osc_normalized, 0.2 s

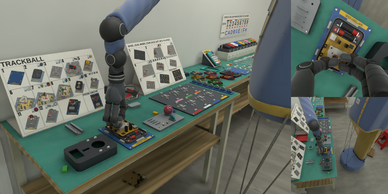R 617 41 29, -1 1 -100, -12 99 2, 0, tips 0 -13 160, 15 10 160, -15 8 159. Camera 165 733 483, 40 -83 -38, -90 -44 3

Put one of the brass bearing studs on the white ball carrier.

[0.002, -0.002, -0.014, 0.000, 0.000, 0.000, 1.00, 0.000, 0.000, 0.000, 0.000, 0.000, 0.000, 0.000, 0.000, 0.000]
